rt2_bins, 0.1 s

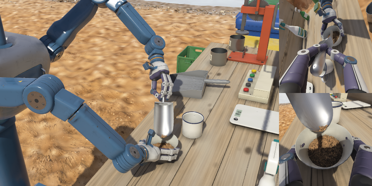R 677 114 36, 12 90 -42, 99 -13 0, 108, tips 0 -66 146, 12 61 147, -12 58 147. L 625 237 176, 44 -66 -61, -78 6 -62, 0, tips 0 9 143, 12 -3 144, -12 -12 147. Camera 1032 -728 768, -41 78 -48, 89 45 -3

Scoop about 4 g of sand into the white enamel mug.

0 128 128 128 128 128 128 68 128 128 128 128 128 128 128 128 128 130 121 128 142 128 124 255 128 128 128 128 128 128 128 128 128
